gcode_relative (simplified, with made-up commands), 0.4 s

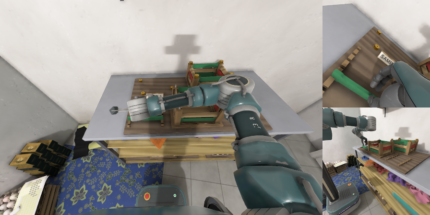R 476 64 874, 5 -1 -100, 100 1 5, 16, tips 15 32 124, 23 62 125, 6 62 125, -10 40 66, -21 39 59. Base. Camera 130 -27 1355, 63 0 -78, -2 -100 -2

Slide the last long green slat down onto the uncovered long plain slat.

G91 G1 X1.5 Y0.5 Z-22.5 A0.0 B0.0 C0.0 S15.4
